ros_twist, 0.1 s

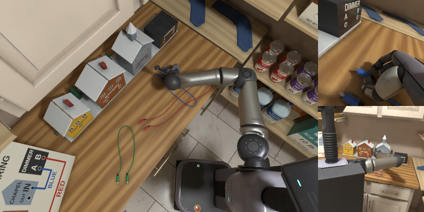R 391 -561 15, 43 -30 -85, -64 -76 -5, 2, tips 15 28 90, 15 47 92, 6 37 53, -8 35 48. Base. Camera 434 -30 989, -2 -32 -95, -100 -8 5

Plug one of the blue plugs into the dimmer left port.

twist: {linear: {x: -0.057, y: -0.167, z: 0.125}, angular: {x: -0.23, y: 0.04, z: 0.06}}
gripper: {position: 0.000}
thumb: {thumb_x: 0.000, thumb_y: 0.000, thumb_z: 0.000}
index: {index_x: 0.000, index_y: 0.000, index_z: 0.000}
middle: {middle_x: 0.000, middle_y: 0.000, middle_z: 0.000}
ring: {ring_x: 0.000, ring_y: 0.000, ring_z: 0.000}
cmd_vel: {linear: {x: 0.000, y: 0.000}, angular: {z: 0.00}}
